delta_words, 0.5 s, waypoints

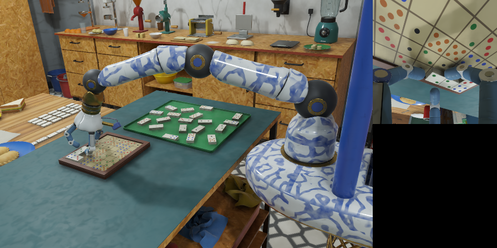R -369 522 961, -31 95 5, -47 -11 -88, 36, tips 0 -26 132, 22 13 132, -23 13 132. Base. Camera 546, -2 42 91, 100 5 0

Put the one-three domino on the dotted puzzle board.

R right 2 up 16 away 2 open 2t500499500i501501500m499501500 B500500500
